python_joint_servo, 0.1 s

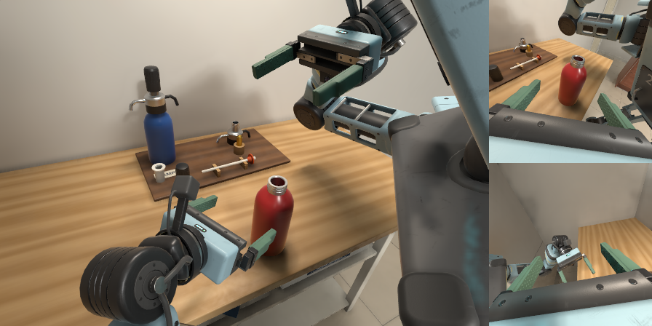R joints 107 33 -20 141 -99 85 41, 374 -73 386, 50 81 -30, 85 -53 -2, 110. L joints 67 13 -22 119 -89 88 -33, 407 -6 166, -20 -92 -35, -98 22 -3, 110. Torso joints 330. Base. Camera 297 292 504, 28 -77 -58, -92 -38 6
right.servo_j([1.873, 0.572, -0.350, 2.468, -1.734, 1.481, 0.714])
right.gripper.move(0.110)
left.servo_j([1.171, 0.224, -0.382, 2.075, -1.547, 1.543, -0.576])
left.gripper.move(0.110)
torso.move(0.330)
base.move(0.000, 0.000, 0.000)

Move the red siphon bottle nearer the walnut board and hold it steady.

left.servo_j([1.127, 0.193, -0.461, 2.048, -1.602, 1.516, -0.630])
